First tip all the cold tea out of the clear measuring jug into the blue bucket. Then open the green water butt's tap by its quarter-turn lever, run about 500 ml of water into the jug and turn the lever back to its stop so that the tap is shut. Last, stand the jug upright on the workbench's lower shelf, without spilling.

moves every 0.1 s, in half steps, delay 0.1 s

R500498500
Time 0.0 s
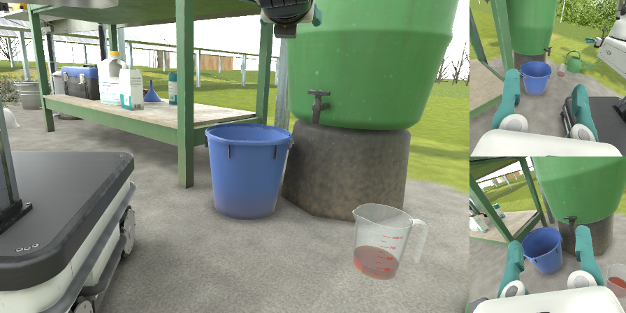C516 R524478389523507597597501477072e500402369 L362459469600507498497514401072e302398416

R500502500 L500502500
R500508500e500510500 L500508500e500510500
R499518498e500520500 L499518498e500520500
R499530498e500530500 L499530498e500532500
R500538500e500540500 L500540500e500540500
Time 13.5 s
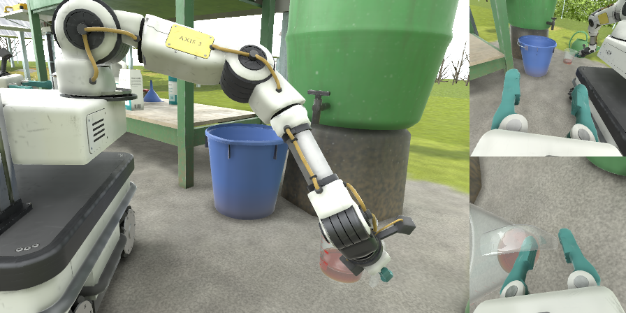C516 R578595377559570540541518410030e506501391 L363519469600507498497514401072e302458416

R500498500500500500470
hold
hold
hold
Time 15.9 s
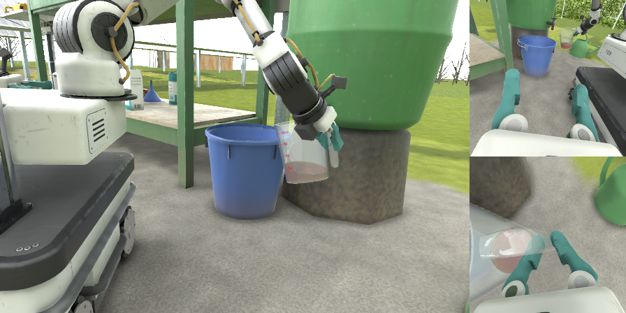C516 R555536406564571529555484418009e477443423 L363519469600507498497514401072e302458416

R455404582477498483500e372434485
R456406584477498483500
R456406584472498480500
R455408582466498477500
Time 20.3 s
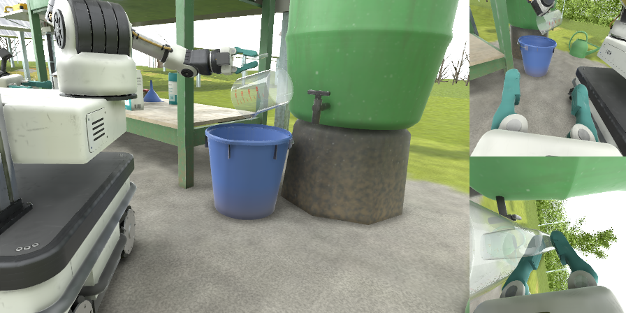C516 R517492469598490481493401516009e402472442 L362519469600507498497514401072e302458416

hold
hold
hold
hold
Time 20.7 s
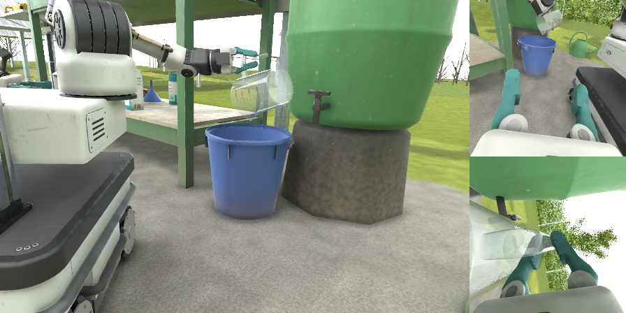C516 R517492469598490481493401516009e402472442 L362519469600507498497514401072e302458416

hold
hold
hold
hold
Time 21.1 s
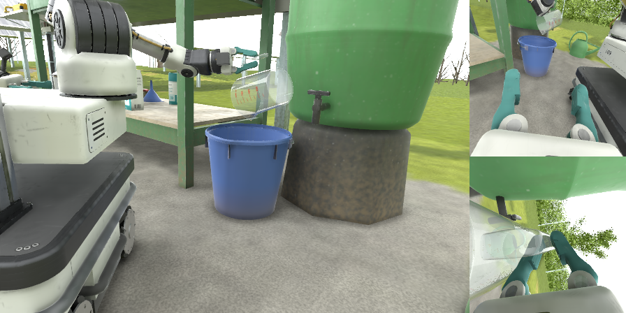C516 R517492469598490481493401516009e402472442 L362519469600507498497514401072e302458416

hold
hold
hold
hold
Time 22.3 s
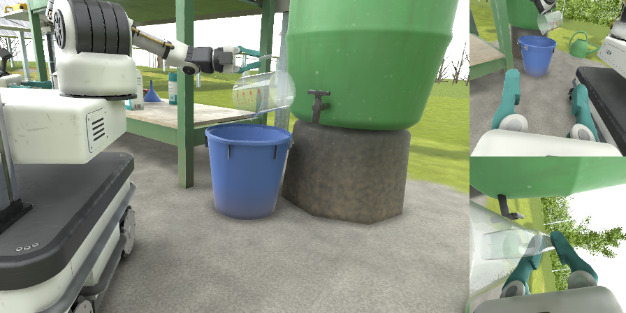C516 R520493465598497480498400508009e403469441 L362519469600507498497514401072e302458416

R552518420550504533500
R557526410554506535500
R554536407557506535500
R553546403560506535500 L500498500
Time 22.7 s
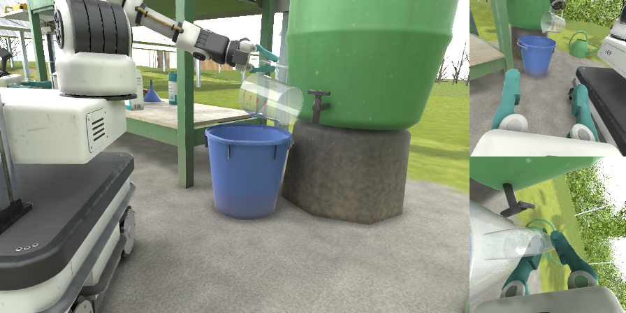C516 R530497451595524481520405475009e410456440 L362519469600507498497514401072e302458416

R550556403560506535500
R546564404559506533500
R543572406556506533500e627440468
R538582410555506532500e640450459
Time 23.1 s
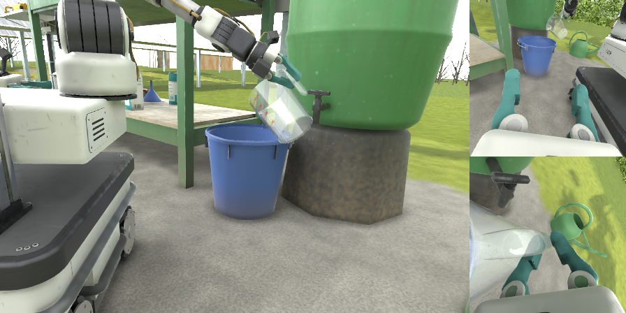C516 R540508432585552493538430440009e427444438 L362519469600507498497514401072e302458416

R535590416555506529500e650470456
R533596428552508526500
R535602440548508524500
R538612456547508523500
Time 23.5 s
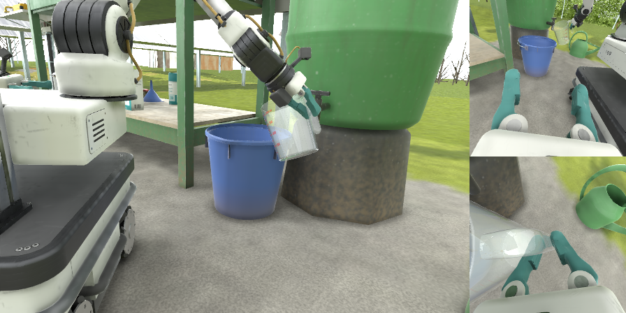C516 R548525416573567512545465418009e455439432 L362519469600507498497514401072e302458416

R540618470545508521500
R542622487541506520500
R544620504536506516500
R544618525529502515500
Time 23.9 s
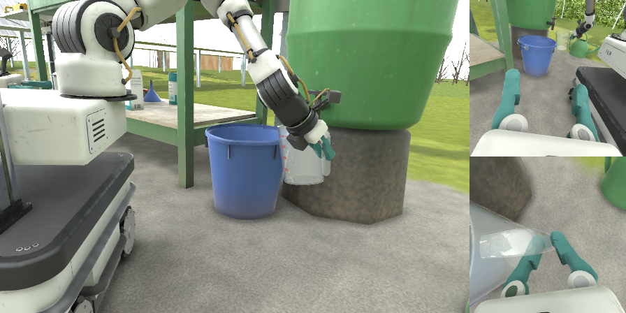C516 R556548409564571529543498410009e482453428 L362519469600507498497514401072e302458416

R542612548522500510500
R540602566514496507500e537590491
R536592580507494502500e523584499
R532580579503492500500
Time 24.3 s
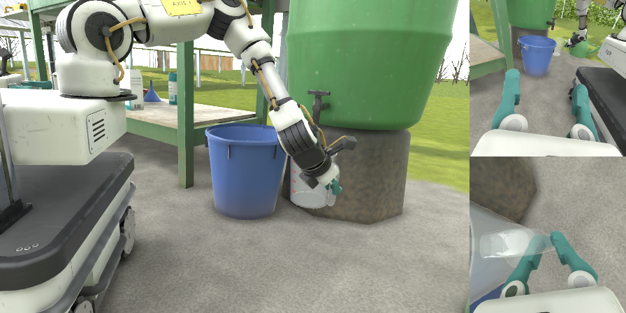C516 R565570417559570540542516411009e494473425 L363519469600508498497514401072e302458416

R523572568
R514566546501496502500
R505564527
R501554510500498500500
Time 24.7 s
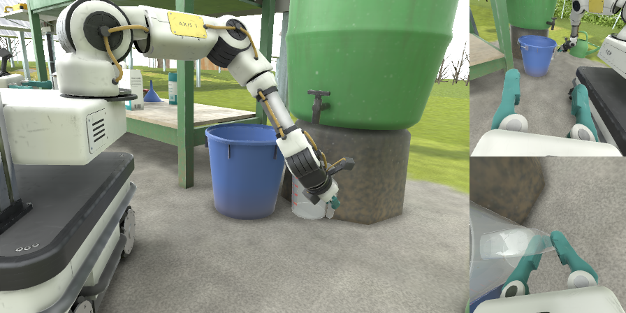C516 R571585430558570543545517412009e496487425 L363519469600508498497514401072e302458416

R498546504500498500521
R497528503
hold
hold
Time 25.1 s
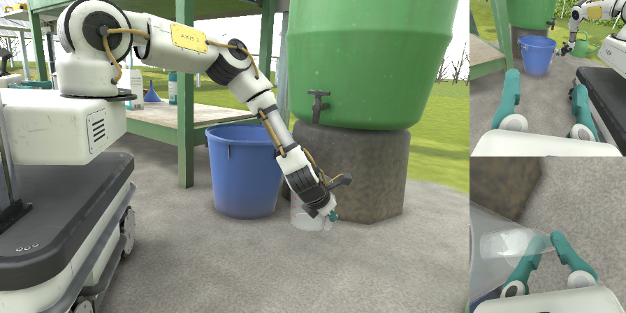C516 R571595431557570543546517413009e496496423 L363519469600508498497514401072e302458416

hold
hold
hold
hold
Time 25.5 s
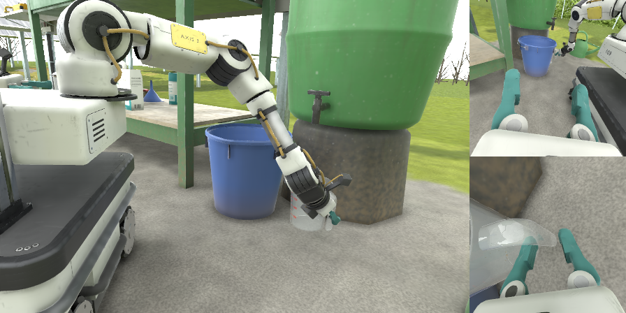C516 R571595432557570544546517413030e496496423 L363519469600507498497514401072e302458416

R485482492
R468464485
R453444480
R445436480500502500500e486426520
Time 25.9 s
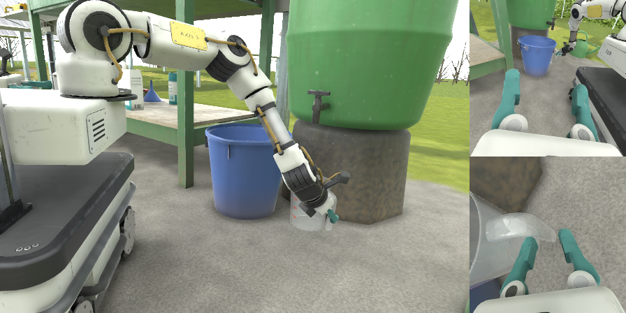C516 R568592430557570543546517413030e496492425 L363519469600507498497514401072e302458416

R440422486497508503500e473408527
R439412498494516505500
R436398512491524508500
R435392520491530511500
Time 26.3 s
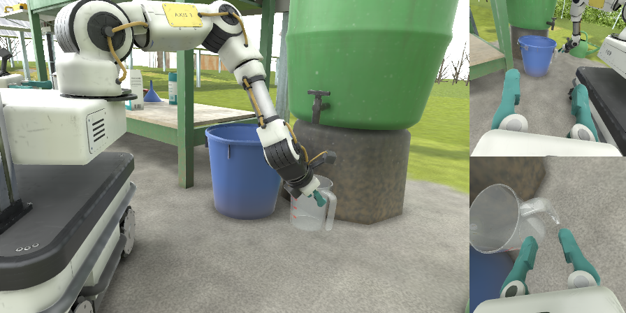C516 R557577427558571539541516410030e490475431 L363519469600507498497514401072e302458416

R436386527494534511500
R441384530495538510500
R447382536498542507500
R452382539500544506500
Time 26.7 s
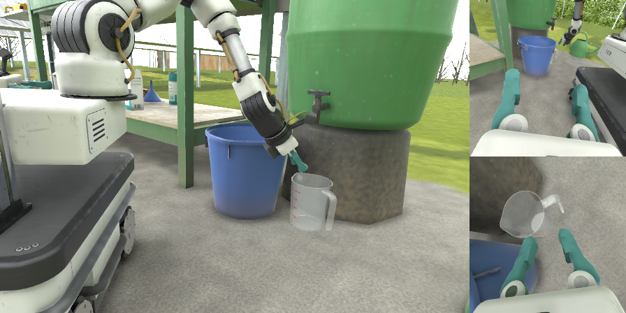C516 R544555432561576522519513403030e472450434 L363519469600507498497514401072e302458416

R458382543504544505500
R463380546505548503500
R478382551504550499500
R492382558505554496500
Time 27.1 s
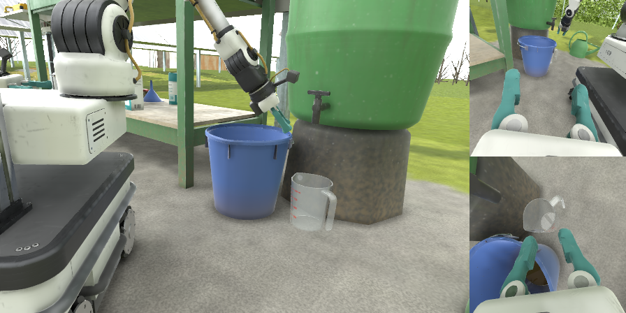C516 R536532440562578505489515402030e451434428 L362519469600507498497514401072e302458416

R515386562503556492500e446522532
R530392561504556489500e473538548
R540410558502548487500
R539430548499540487500
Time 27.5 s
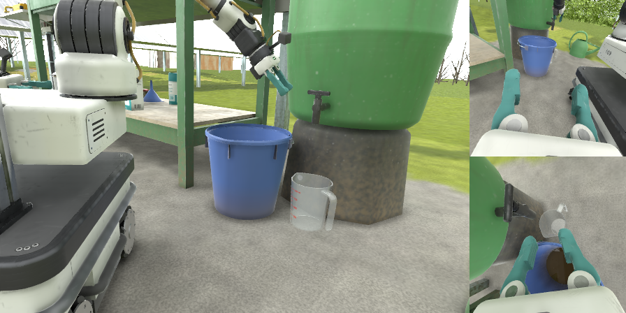C516 R537510451564575484455519413030e440437432 L362519469600507498497514401072e302458416

R533452535499530490500
R525468523499520493500
R516482512499510496500
hold
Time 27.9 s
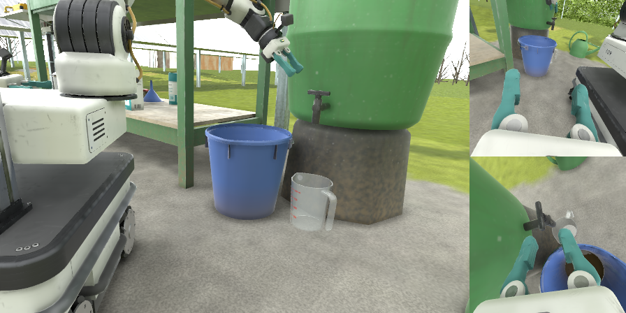C516 R544500459563571470439522424030e443444439 L362519469600507498497514401072e302458416

hold
hold
R511512498
R526528496500502500500
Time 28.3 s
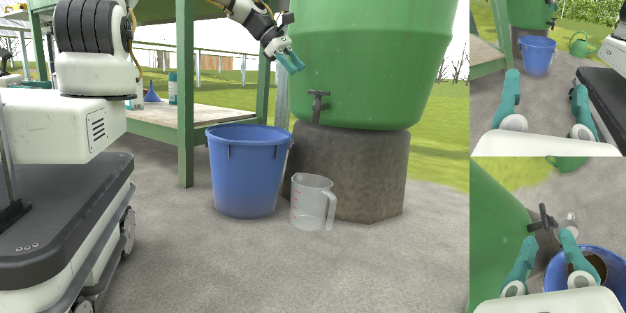C516 R545499459563571468438522425030e444445440 L362519469600507498497514401072e302458416

R539542495
R540546494
R534546494
R529542493
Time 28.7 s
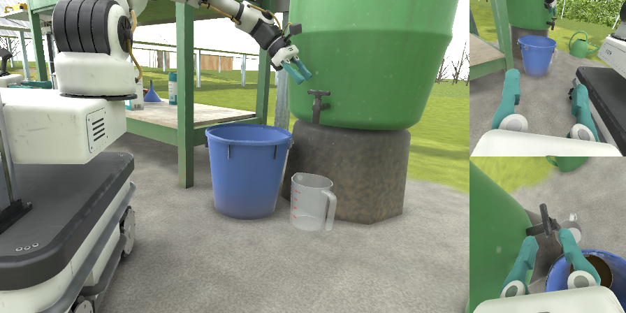C516 R551506459563571467437522426030e450450443 L362519469600507498497514401072e302458416

R523536493
R517530495
R510516496
hold
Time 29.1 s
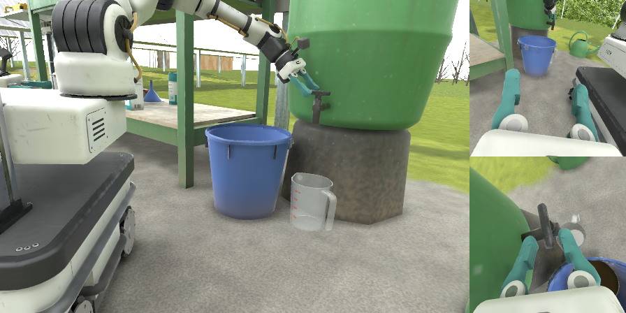C516 R556514458563571468437522426030e455454444 L362519469600507498497514401072e302458416

hold
R499498498502500499470
hold
hold
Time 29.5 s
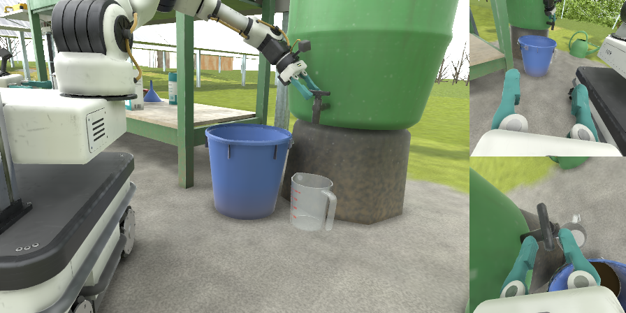C516 R557515458563571468437523426030e455455445 L362519469600507498497514401072e302458416

hold
hold
hold
R503494503500498500500
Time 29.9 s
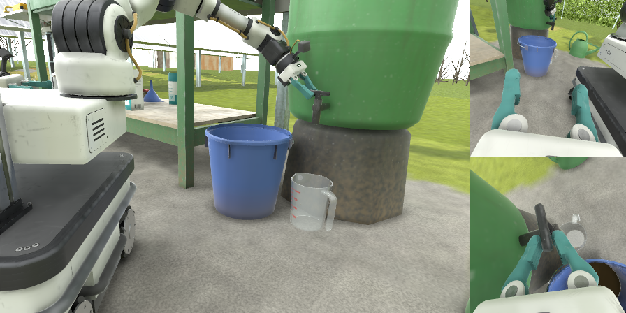C516 R556515457563571468437523426012e455455445 L362519469600507498497514401072e302458416

R501494502500490500500
R500494500500482500500
R499494498502470499500
R499494498502464499500
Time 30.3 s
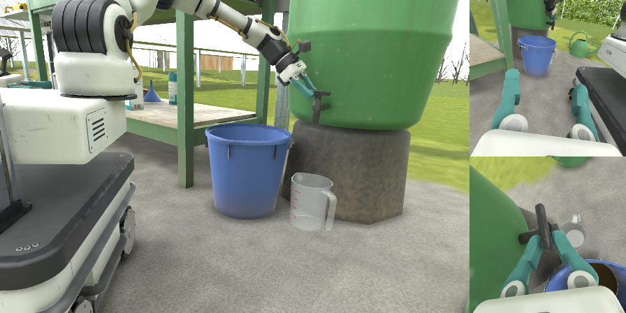C516 R556515457564571471441522423012e454453444 L362519469600507498497514401072e302458416

R497494497502460499500
R497494497502460499500
R497496497502460499500
R498496494502462499500
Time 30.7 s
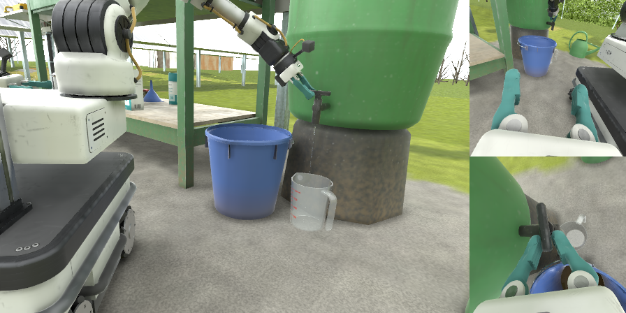C516 R556515456570571488463522410012e453445438 L362519469600507498497514401072e302458416

R498496494502462499500
R498496494503460500500
R499496493501462502500
R499498493501462502500
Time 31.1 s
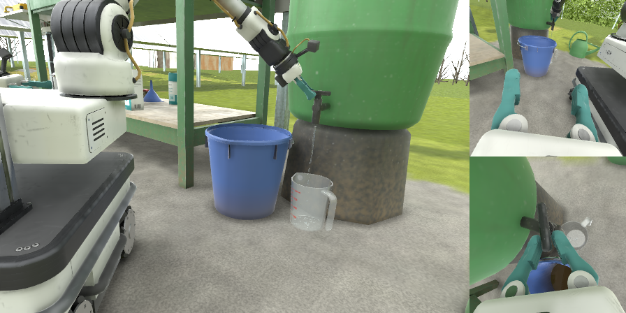C516 R555515455570571508489522403012e456437429 L362519469600507498497514401072e302458416

R499498493503462500500
R499500493503462500500
R501500492501462502500
R501500492501462502500
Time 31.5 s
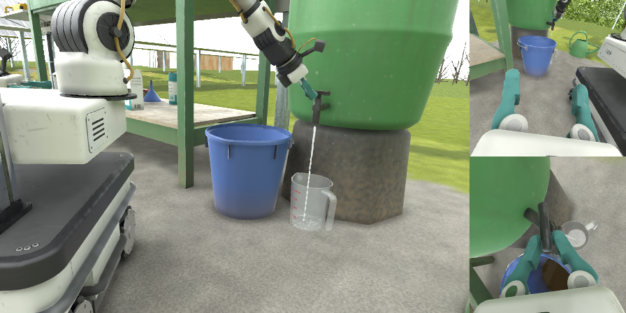C516 R555515454565571527515522404012e465431415 L362519469600507498497514401072e302458416

R501502492501462502500
R501502492501462502500
R501504492501462502500
R502504493501462502500
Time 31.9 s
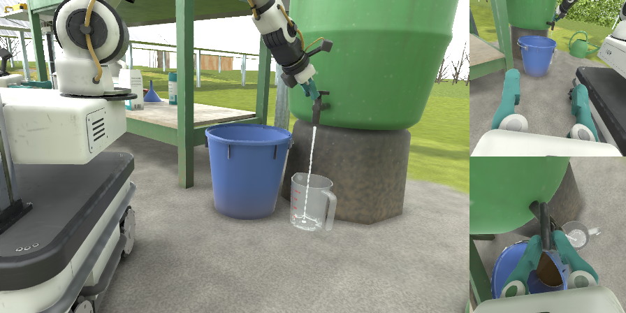C516 R555515453556571543541522411012e476430395 L362519469600507498497514401072e302458416

R502502493501464502500
R502502493503468503500e547566400
R503502495503476503500
R502500496503484503500e526550445
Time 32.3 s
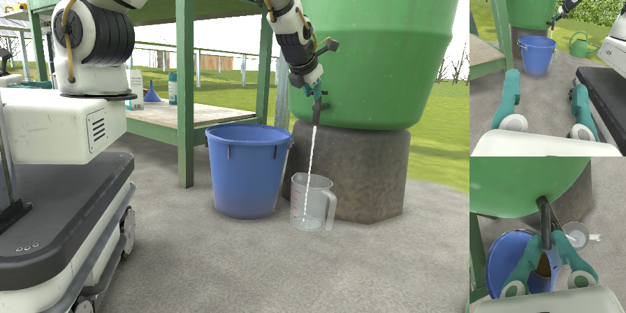C516 R555515452544571556562521424012e486439374 L362519469600507498497514401072e302458416

hold
hold
hold
hold
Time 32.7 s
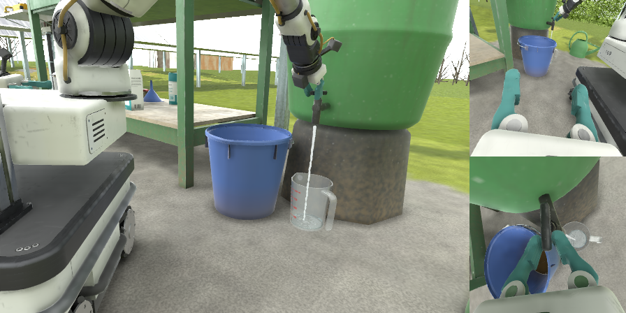C516 R556515452539571559567521429012e489445368 L362519469600507498497514401072e302458416

hold
hold
hold
R502500496
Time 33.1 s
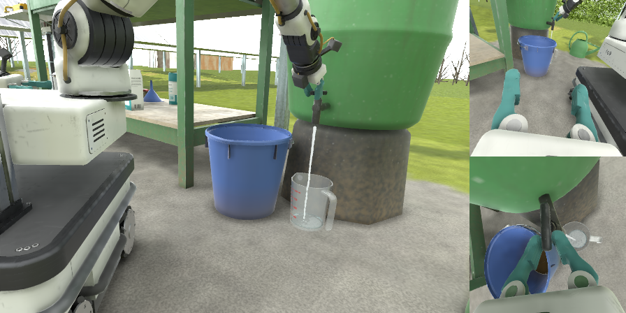C516 R556515452539571559567521429012e489445368 L362519469600507498497514401072e302458416

hold
hold
hold
hold
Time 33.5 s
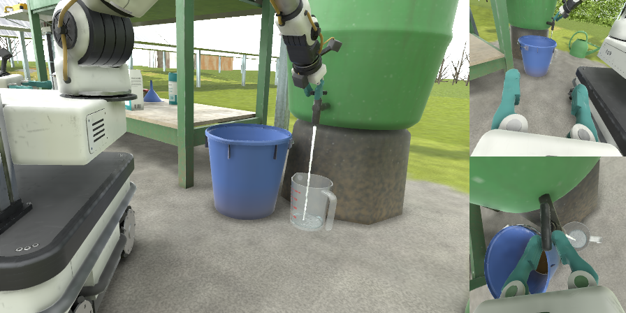C516 R556515452539571559568521430012e489445368 L362519469600507498497514401072e302458416

hold
hold
hold
hold
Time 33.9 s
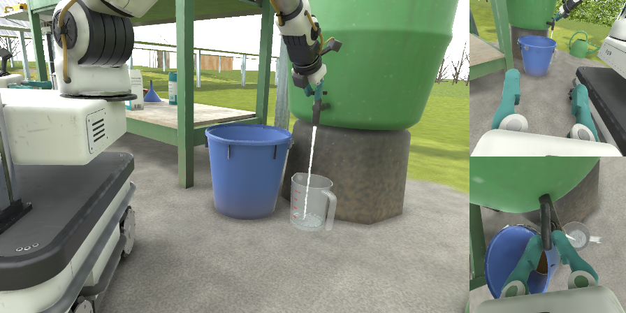C516 R556515452539571559568521430012e489445368 L363519469600507498497514401072e302458416

hold
hold
hold
hold
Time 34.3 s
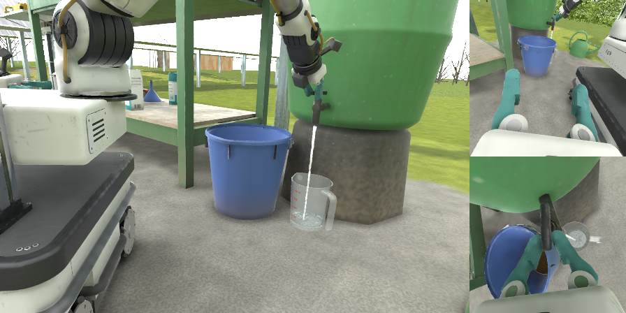C516 R556515452539571559568521430012e489445368 L363519469600507498497514401072e302458416

hold
hold
hold
hold
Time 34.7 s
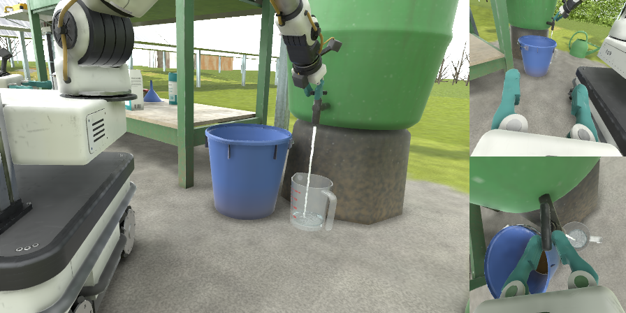C516 R556515452539571559568521430012e489445367 L363519469600507498497514401072e302458416

hold
hold
hold
hold
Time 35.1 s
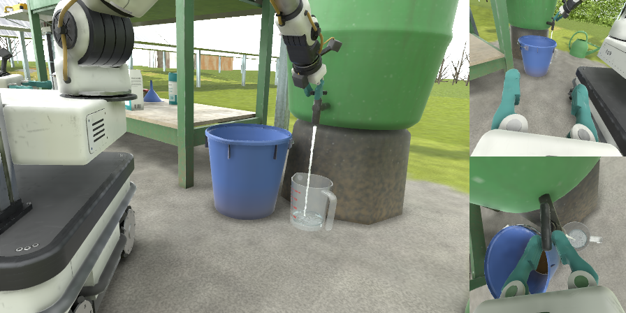C516 R556515452539571559568521430012e489445367 L363519469600507498497514401072e302458416

hold
hold
hold
hold
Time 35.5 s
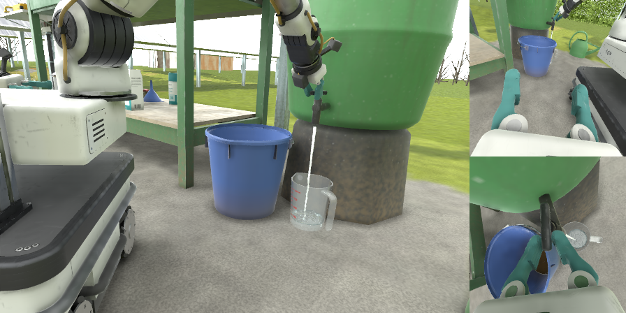C516 R556515452539571559568521430012e489445367 L363519469600507498497514401072e302458416

hold
hold
hold
hold
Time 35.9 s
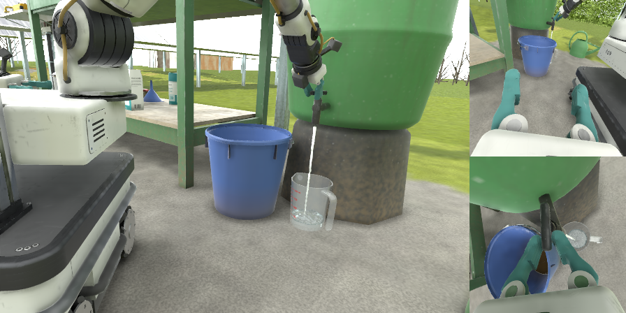C516 R556515452539571559568521430012e489445367 L363519469600507498497514401072e302458416

hold
hold
hold
hold
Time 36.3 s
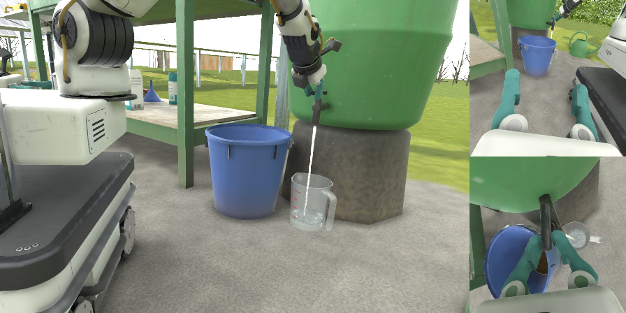C516 R556515452539571559568521430012e489445367 L363519469600507498497514401072e302458416

hold
hold
hold
hold
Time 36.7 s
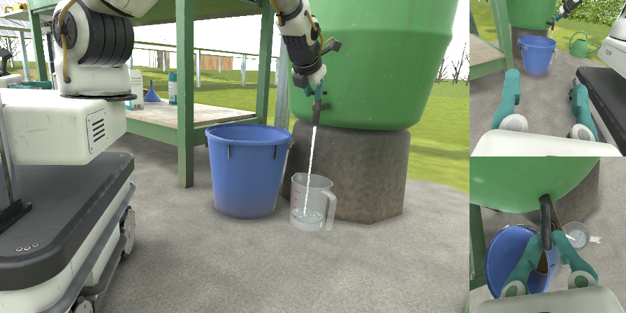C516 R556515452539571559568521430012e489445367 L363519469600507498497514401072e302458416

hold
hold
hold
hold
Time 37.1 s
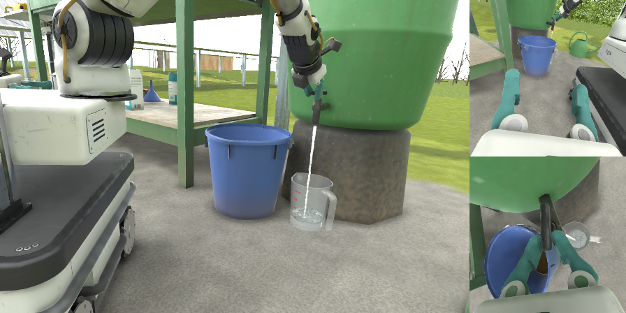C516 R556515452539571559568521430012e489445367 L363519469600507498497514401072e302458416

hold
hold
hold
hold
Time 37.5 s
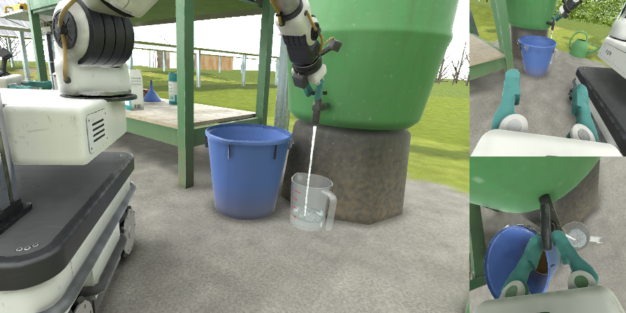C516 R556515452539571559568521430012e489445367 L363519469600507498497514401072e302458416

hold
hold
hold
hold
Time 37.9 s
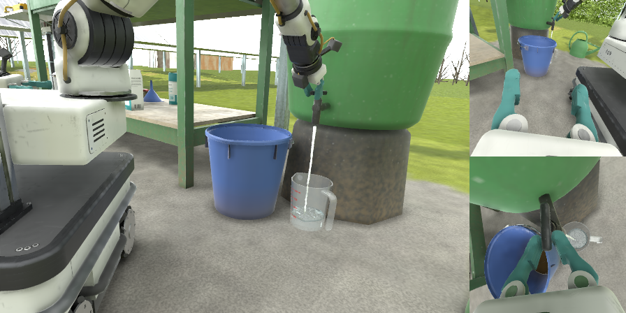C516 R556515452539571559568521430012e489445367 L363519469600507498497514401072e302458416

hold
hold
hold
hold
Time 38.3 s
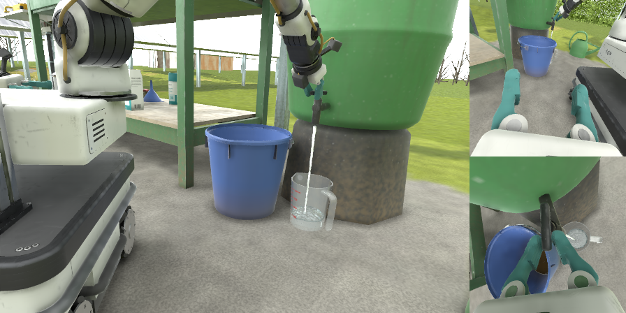C516 R556515452539571559568521430012e489445367 L363519469600507498497514401072e302458416

hold
hold
hold
hold
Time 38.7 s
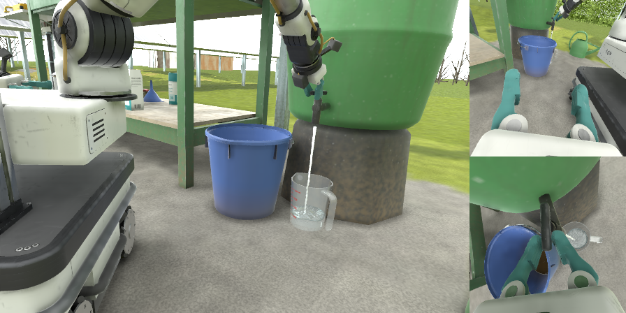C516 R556515452539571559568521430012e489445367 L363519469600507498497514401072e302458416

hold
hold
hold
hold
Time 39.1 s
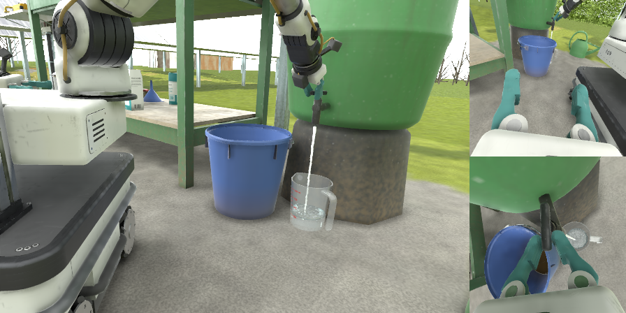C516 R556515452539571559568521430012e489445367 L363519469600507498497514401072e302458416

hold
hold
hold
hold
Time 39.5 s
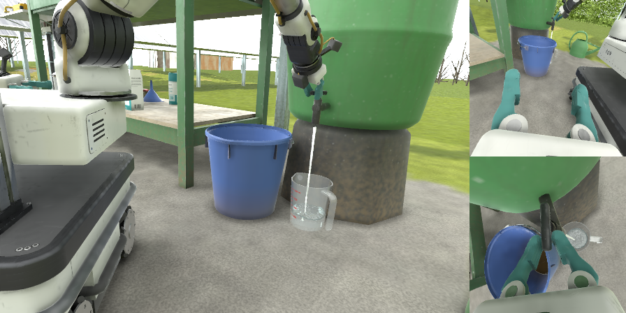C516 R556515452539571559568521430012e489445367 L363519469600507498497514401072e302458416

hold
hold
hold
hold
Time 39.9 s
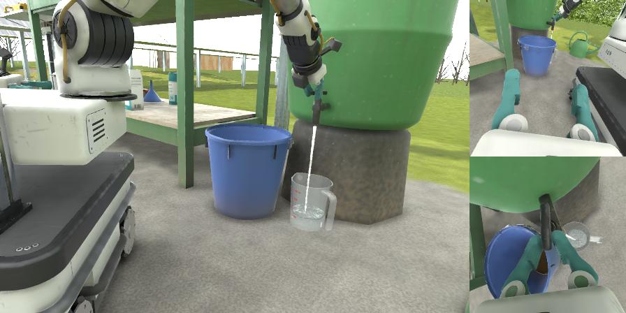C516 R556515452539571559568522430012e489445367 L363519469600507498497514401072e302458416

hold
hold
hold
hold
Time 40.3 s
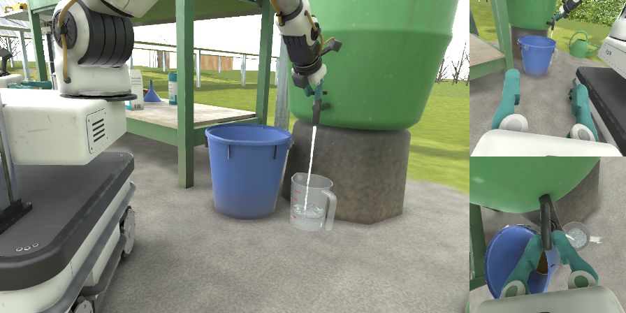C516 R556515452539571559568522430012e489445367 L363519469600507498497514401072e302458416

hold
hold
hold
hold
